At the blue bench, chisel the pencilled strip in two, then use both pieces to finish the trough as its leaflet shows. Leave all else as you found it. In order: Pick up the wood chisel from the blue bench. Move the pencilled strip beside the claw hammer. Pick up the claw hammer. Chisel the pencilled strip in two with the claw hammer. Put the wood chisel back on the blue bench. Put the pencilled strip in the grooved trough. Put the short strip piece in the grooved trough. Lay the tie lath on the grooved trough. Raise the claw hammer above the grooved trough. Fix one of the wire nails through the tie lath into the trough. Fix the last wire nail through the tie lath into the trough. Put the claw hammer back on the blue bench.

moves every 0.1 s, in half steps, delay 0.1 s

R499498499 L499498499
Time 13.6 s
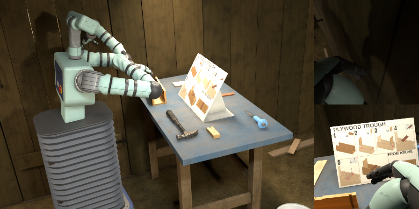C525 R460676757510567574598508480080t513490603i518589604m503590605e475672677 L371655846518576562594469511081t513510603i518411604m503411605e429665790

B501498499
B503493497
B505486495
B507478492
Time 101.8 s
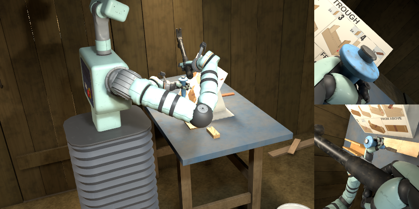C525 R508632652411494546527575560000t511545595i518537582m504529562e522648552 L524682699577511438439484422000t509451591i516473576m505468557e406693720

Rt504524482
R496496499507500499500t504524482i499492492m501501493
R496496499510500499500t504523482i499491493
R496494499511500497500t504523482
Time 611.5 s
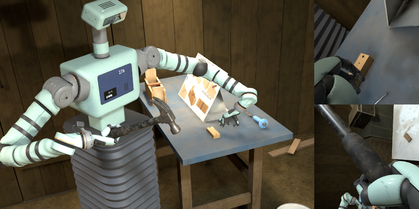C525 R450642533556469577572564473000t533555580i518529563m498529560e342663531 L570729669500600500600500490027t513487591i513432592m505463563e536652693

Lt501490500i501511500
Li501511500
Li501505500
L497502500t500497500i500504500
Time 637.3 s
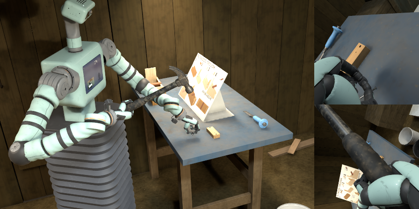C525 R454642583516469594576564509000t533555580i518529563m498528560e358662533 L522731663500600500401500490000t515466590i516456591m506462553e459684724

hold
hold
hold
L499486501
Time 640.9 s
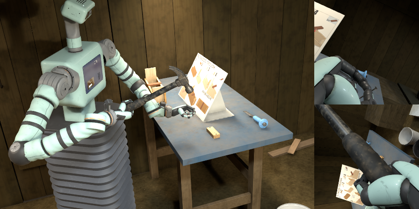C525 R454642583516469594576564509000t533555580i518529563m498528560e358662533 L524699652572525435432512428000t514466590i516456591m506462553e451686731

L515492516469504500500
L520496520469504497500
L524498524468504492500
L529502530469502488500
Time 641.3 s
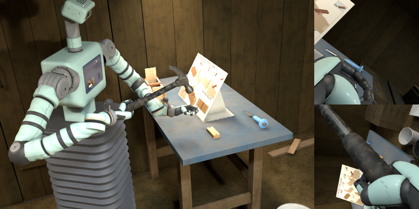C525 R454642583516469594576564509000t533555580i518529563m498528560e358662533 L528697654570507429429495429000t514466590i516456591m506462553e452685734

L536506537472500485500
L539510543478498486500
L538510542485494487500t501497499
L522492529
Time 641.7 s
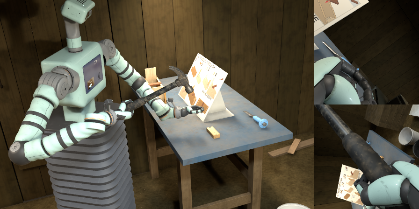C525 R454642583516469594576564509000t533555580i518529563m498528560e358662533 L536699662569486429428487432000t514466589i516456591m506462553e453684735

L505470511m500500501e510488510
L499460504
L497458503i500502499m500500502
L497460500
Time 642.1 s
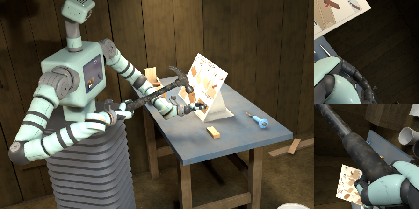C525 R454642583516469594576564509000t533555580i518529563m498528560e358662533 L540694665570482431429487431000t515465590i516457591m506462554e454682737

L499462501499500499500
L500474503
hold
hold
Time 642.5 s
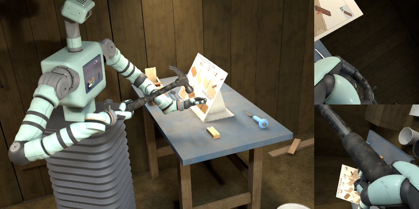C525 R454642583516469594576564509000t533555580i518529563m498528560e358662533 L540687665570481431429487431000t515465590i516457591m506462555e455681738

hold
B499502503
B495509513
B489518526
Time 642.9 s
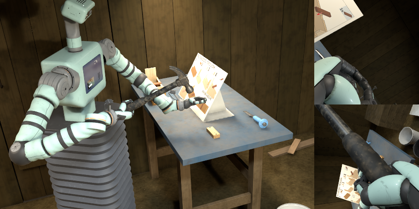C525 R454642584515468594576564510000t533555580i518529563m498528560e358662533 L540687667571481432430487430000t515465590i516457591m506462555e455681739

R496490515494500491500 B483527539
B478534550
B474541559
B470546567
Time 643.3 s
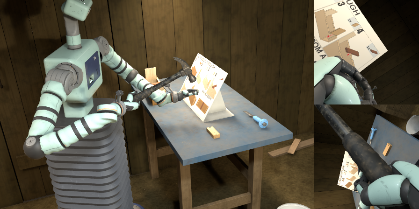C525 R458642608503469595575564519000t533555580i518529563m498528560e368662542 L532687701579481442439487422000t515465590i516457591m506462555e441681759

B467548572
B467549574
R494494500497500491500 B467549573
L496496499 B469547569
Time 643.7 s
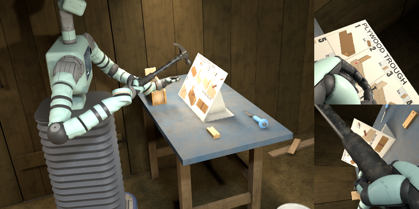C525 R458642648482469593569564535000t533555580i518529563m498528560e383662564 L509687755590481460458487410000t515465590i516457591m506462555e409681790

B472543563
B476537555
B481530544
B486522532
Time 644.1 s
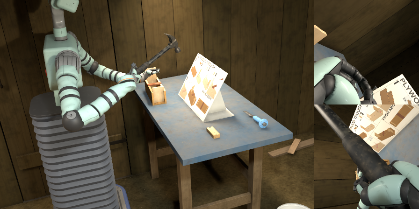C525 R450642682464470589561564546000t533555580i518529563m498528560e394662585 L481687796596481478475487404000t515465590i516457591m506462555e375681812

B492513518
hold
hold
hold
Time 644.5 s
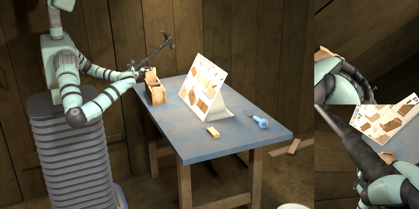C525 R447642689460470587559564549000t533555580i518529563m498528560e396662593 L473687805596481482479487403000t515465590i516457591m506462555e363681818

hold
hold
R489492505503500492500
hold
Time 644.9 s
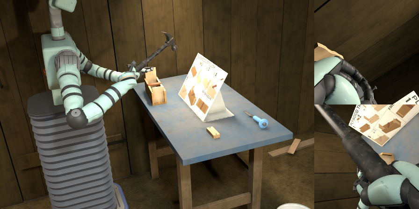C525 R448642688461470587559564549000t533555580i518529563m498528560e396662593 L474687804597481482479487403000t515465590i516457591m506462555e363681818

hold
hold
R482504542500490492500 L486516494501500504500
R468512587497482491500 L472534491501500507500
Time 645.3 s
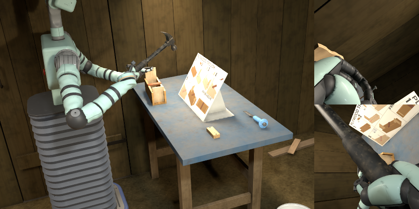C525 R448643689460469586559564550000t533555580i518529562m498529560e396662593 L474688804597482482479487403000t515465590i516457591m506462555e363681818

R462516604497478491500 L469540491501502507500
R462516604497476491500 L470540492501502507500
R462516601497478491500 L472540491504502507500
R463516600497480491500 L476536490503502506500
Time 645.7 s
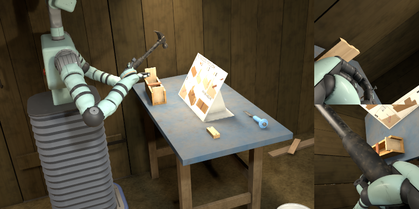C525 R440647711446471579549565558000t533555580i518529563m498528560e412665601 L468698802597488481479488403000t515465590i516457591m506462555e358683817

R463516597496480490500 L483526494501500504500
R463516597496478490500 L492516497
R463516600497478491500 L497514500
R465518601499480490500 L497516500
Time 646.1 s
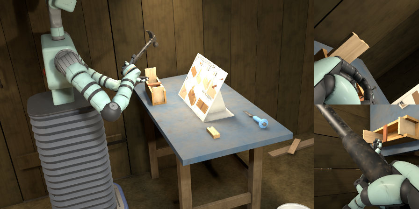C525 R433652733433475570540567563000t533555580i518529563m498528560e428669617 L465704800598490480479488403000t515465590i516457591m506462555e356684815

R466524591499480490500 L497514500
R471536576497482494500 L499512499
R478556552487490501500 L497506497
R485574528476498507500
